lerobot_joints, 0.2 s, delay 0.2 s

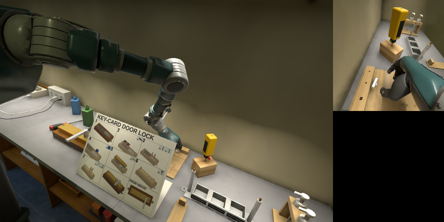R joints 67 63 -123 85 -135 72 9, 393 -531 79, 33 -27 -90, -62 -79 1, 28, tips 15 17 124, 15 77 125, 6 43 74, -10 40 66, -22 39 60. Torso joints 906. Base. Camera -351 -462 637, 91 1 -42, 6 -99 11
{"j1.pos": 66.9, "j2.pos": 63.2, "j3.pos": -123.1, "j4.pos": 85.1, "j5.pos": -135.3, "j6.pos": 71.6, "j7.pos": 9.2, "grip.pos": 29, "thumb_x.pos": 15.1, "thumb_y.pos": 16.8, "thumb_z.pos": 124.2, "index_x.pos": 15.1, "index_y.pos": 76.7, "index_z.pos": 125.4, "middle_x.pos": 6.2, "middle_y.pos": 43.3, "middle_z.pos": 74.4, "ring_x.pos": -9.9, "ring_y.pos": 40.0, "ring_z.pos": 65.9, "little_x.pos": -21.6, "little_y.pos": 39.0, "little_z.pos": 59.7, "t1.pos": 906.2, "forward.pos": 0.0, "left.pos": 0.0, "turn_left.pos": 0.0}

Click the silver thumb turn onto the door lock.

{"j1.pos": 64.1, "j2.pos": 58.7, "j3.pos": -122.8, "j4.pos": 76.7, "j5.pos": -134.4, "j6.pos": 67.3, "j7.pos": 6.6, "grip.pos": 29, "thumb_x.pos": 15.3, "thumb_y.pos": 16.4, "thumb_z.pos": 124.2, "index_x.pos": 14.9, "index_y.pos": 76.4, "index_z.pos": 125.5, "middle_x.pos": 6.1, "middle_y.pos": 43.4, "middle_z.pos": 74.7, "ring_x.pos": -9.9, "ring_y.pos": 40.1, "ring_z.pos": 65.7, "little_x.pos": -21.4, "little_y.pos": 39.0, "little_z.pos": 59.8, "t1.pos": 906.2, "forward.pos": 0.0, "left.pos": 0.0, "turn_left.pos": 0.0}
